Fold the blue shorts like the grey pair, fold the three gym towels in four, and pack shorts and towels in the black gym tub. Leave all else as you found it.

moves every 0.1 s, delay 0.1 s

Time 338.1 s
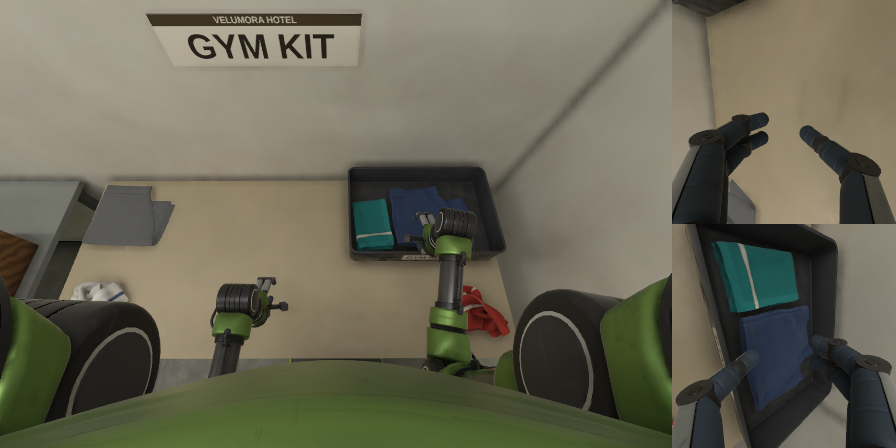C564 R562709344493576564499436577055t500463646i512536647m488535647e550660238 L446722299507582557500557418034t500526645i512475647m488476647e439647197 E500564

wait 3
R500500500
hold
hold
B498497500
B493490500
B485480500
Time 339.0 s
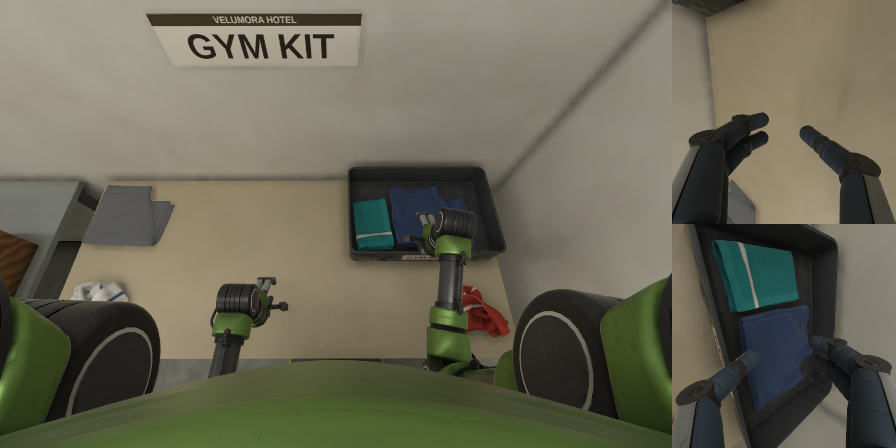C564 R562710344493576564499436577055t500463646i512536647m488535647e550660237 L446722298507582557500557418034t500526645i512475647m488476647e440646197 E500564

B476470500
B469461500
B464454501
B461450501
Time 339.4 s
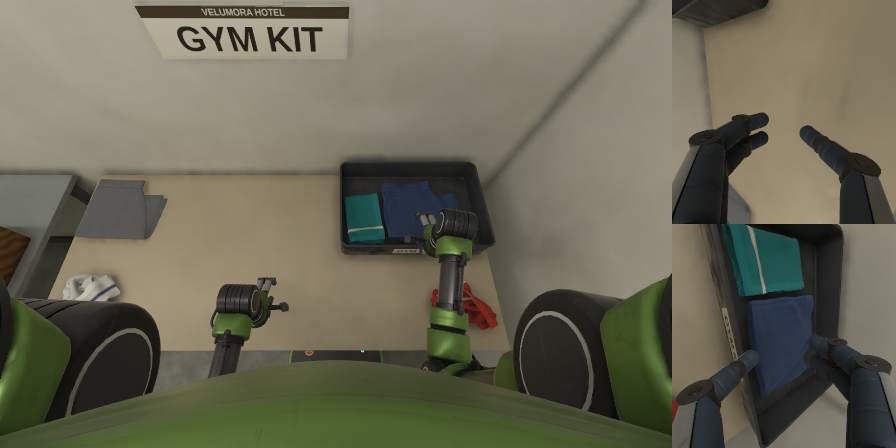C565 R569705341493577564498436577055t500463646i512536647m488535647e558655233 L453718295507582557500557418034t500526645i512475647m488476647e448642192 E500564

R500500500 B459448501
B460449500
B462452500
B467458500
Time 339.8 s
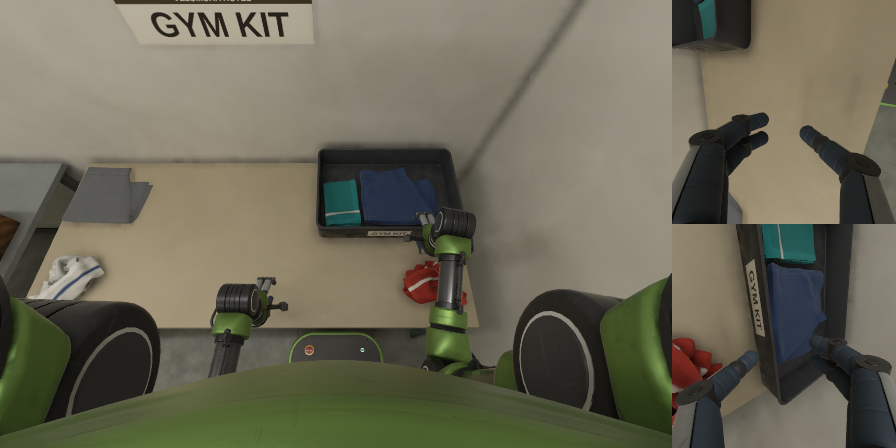C564 R567704342493576564499436577055t500463646i512536647m488535647e555654236 L452716296507582557500557418034t500526645i512475647m488476647e445640195 E500564

B472465501
B480474501
R497500502500500500500 B487484500
hold
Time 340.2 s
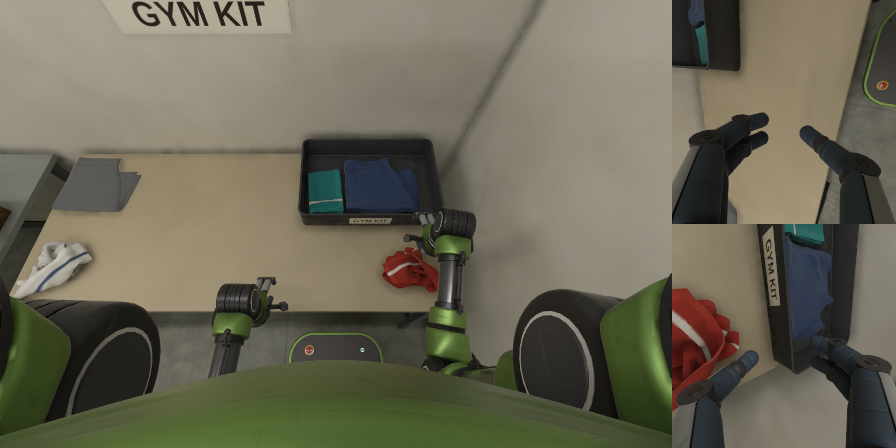C564 R566700342493576564499435576055t500463646i512536647m488535647e554650236 L451712296506582558500558418034t500526645i512475647m488476647e444637195 E500564

hold
hold
hold
hold
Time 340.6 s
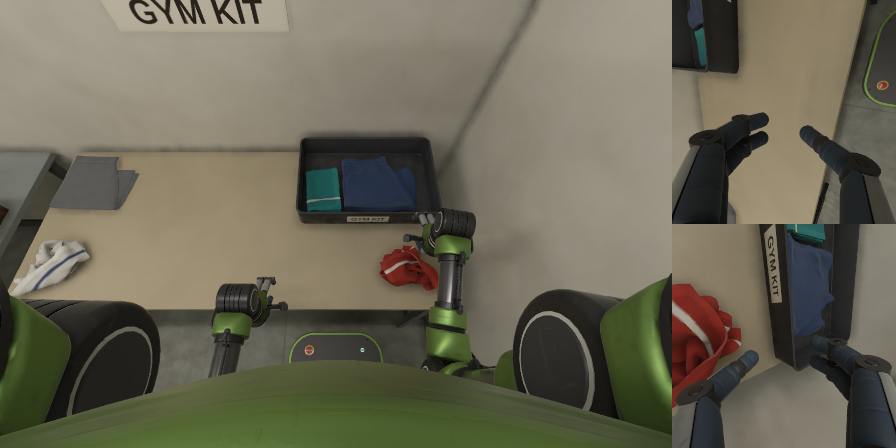C564 R564704347493576564499436576055t500463646i512536647m488535647e552654240 L448717301507582557500557418034t500526645i512475647m488476647e442641200 E500564

hold
hold
hold
hold
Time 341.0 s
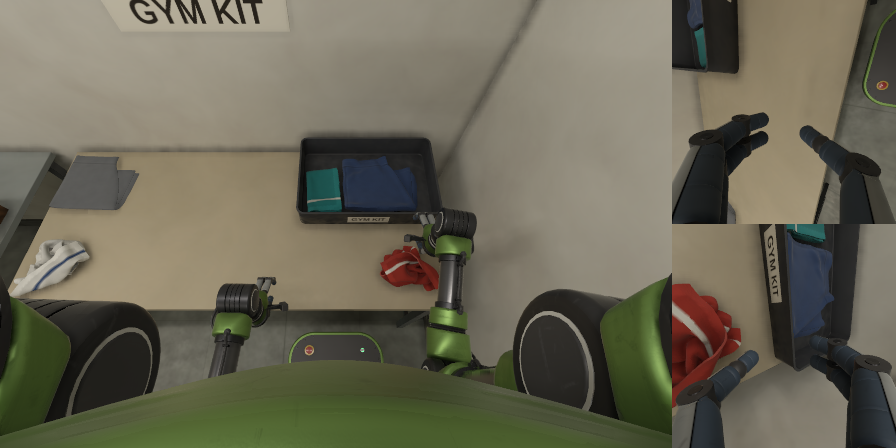C564 R568705343493576564499436576055t500463646i512536647m488535647e555655236 L452718297507582557500557418034t500526645i512475647m488476647e445642196 E500564

hold
L503500503500502500500t500499500
L507500507501504500500t500492498i500506499m500506499
L513501512502507500500t500497500i500503500m500503500
